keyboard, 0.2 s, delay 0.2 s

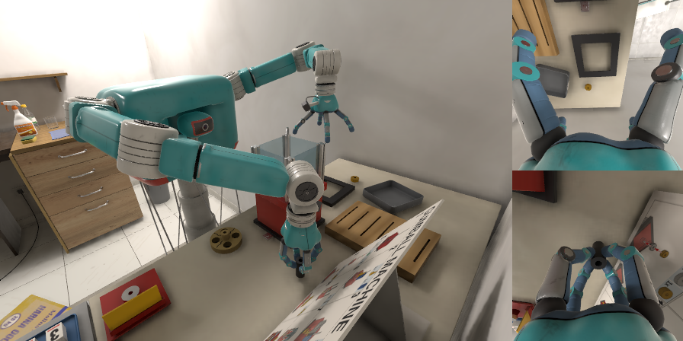R 69 438 385, -1 100 0, 19 0 -98, 15, tips 0 -14 122, 16 0 122, 0 15 123, -13 0 122. L 204 251 743, 1 100 1, -99 1 11, 126, tips 0 91 111, 90 0 112, 0 -90 112, -90 0 112. Base. Camera 484, -3 45 89, 100 7 0

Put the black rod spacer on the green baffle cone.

R> r45 w4 x15 L> d7 f47 w5 q15
